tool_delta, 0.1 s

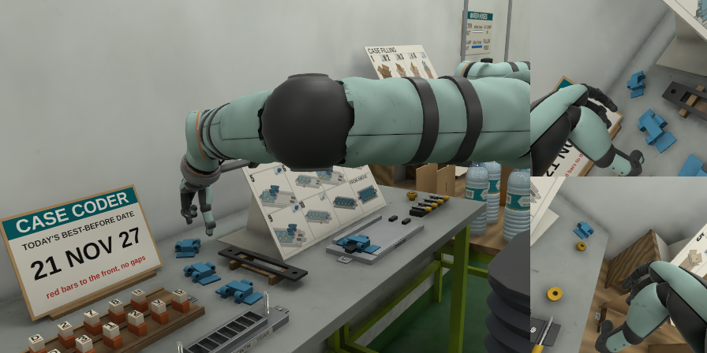R 435 252 1220, 1 100 1, -46 0 89, 33, tips 13 8 92, 13 71 93, 5 37 62. L -130 288 784, 1 100 0, 59 -1 -81, 42, tips 12 -2 99, 13 -76 99, 5 -37 63. Base. Camera 395, -1 25 97, 100 5 0

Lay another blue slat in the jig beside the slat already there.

R470514495500501531499t500500500i500500500m500500499 L501481544500499501501t500501500i500500500m500500500 B500500500
